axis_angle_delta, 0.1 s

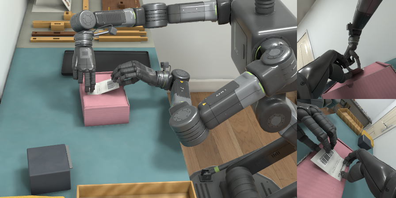R 629 7 868, 3 0 -100, -8 100 0, 23, tips 16 28 124, 24 67 126, 6 65 126, -10 40 66, -21 39 59. L 532 0 890, 90 2 -43, -42 -10 -90, 20, tips 15 -28 125, 21 -63 125, 4 -63 125, -12 -63 122, -27 -66 109. Base. Camera 611 1386 1722, -12 -83 -55, -99 10 5

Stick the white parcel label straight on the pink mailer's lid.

right position: 0.1 -0.2 -0.6; rotation: -0.87 -0.11 -0.48 0.3; gripper: 2.1; thumb: -0.1 0.2 0.0; index: -0.1 -0.1 0.0; middle: 0.0 0.0 0.0; ring: 0.0 0.0 0.0; little: 0.0 0.0 0.0
left position: -3.0 -0.4 0.0; rotation: -0.65 0.05 -0.76 0.2; gripper: 1.7; thumb: 0.0 -0.4 -0.1; index: 0.0 0.0 0.0; ring: 0.0 0.0 0.0; little: 0.0 0.0 0.0
base: 0.0 0.0 0.0
